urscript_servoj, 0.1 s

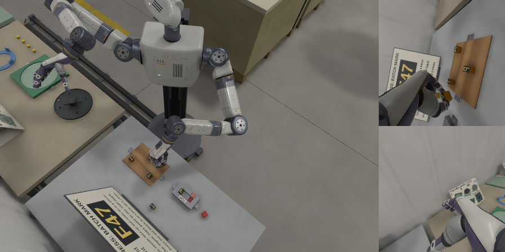R joints 28 123 8 134 77 -88 141, 412 -425 427, 74 -3 -67, 3 -100 9, 96, tips 15 -12 123, 21 106 124, 4 106 125, -13 107 122, -28 104 102. L joints 54 23 -61 112 32 -77 -4, 553 1 82, 46 21 -87, -42 91 0, 10, tips 15 -28 124, 15 -62 125, 7 -45 63, -10 -42 56, -22 -41 51. Torso joints 702. Base. Camera 1008 122 1251, -50 0 -86, -9 100 5
servoj([0.4811, 2.1527, 0.1455, 2.3325, 1.3479, -1.5306, 2.4669]) # right
rq_move(0) # right
set_thumb([0.015, -0.012, 0.123]) # right
set_index([0.021, 0.106, 0.124]) # right
set_middle([0.004, 0.106, 0.125]) # right
set_ring([-0.013, 0.107, 0.122]) # right
set_little([-0.028, 0.104, 0.102]) # right
servoj([0.9467, 0.4062, -1.0560, 1.9538, 0.5630, -1.3458, -0.0639]) # left
rq_move(228) # left
set_thumb([0.015, -0.028, 0.124]) # left
set_index([0.015, -0.062, 0.125]) # left
set_middle([0.007, -0.045, 0.063]) # left
set_ring([-0.010, -0.042, 0.056]) # left
set_little([-0.022, -0.041, 0.051]) # left
set_torso([0.702])
set_base([0.000, 0.000, 0.0000])

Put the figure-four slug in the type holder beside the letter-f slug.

servoj([0.9527, 0.4357, -1.0223, 1.8920, 0.5145, -1.3679, -0.0127]) # left
rq_move(255) # left
set_thumb([0.016, -0.041, 0.121]) # left
set_index([0.017, -0.051, 0.122]) # left
set_ring([-0.011, -0.042, 0.056]) # left
set_little([-0.021, -0.040, 0.052]) # left
set_base([0.000, 0.000, 0.0002])
